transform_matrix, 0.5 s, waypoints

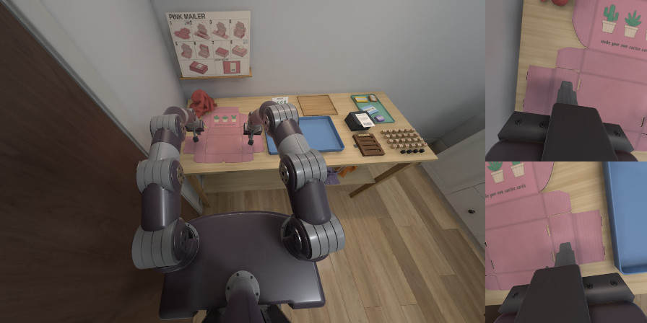R 635 -86 884, 33 6 -94, -2 -100 -7, 0. L 685 219 880, 38 1 -92, -3 -100 -3, 0. Base. Camera 13 -3 1619, 52 -3 -85, -6 -100 0
right matrix: 0.942 -0.023 0.334 0.635 -0.046 -0.997 0.060 -0.086 0.332 -0.072 -0.941 0.884; gripper: 0.000
left matrix: 0.924 -0.028 0.382 0.685 -0.036 -0.999 0.014 0.219 0.381 -0.026 -0.924 0.880; gripper: 0.000
base: 0.000 0.000 0.000

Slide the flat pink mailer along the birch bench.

right matrix: 0.921 -0.018 0.390 0.682 -0.050 -0.996 0.072 -0.075 0.387 -0.086 -0.918 0.877
left matrix: 0.916 -0.027 0.400 0.694 -0.040 -0.999 0.023 0.224 0.399 -0.037 -0.916 0.879
base: 0.000 0.000 -0.001
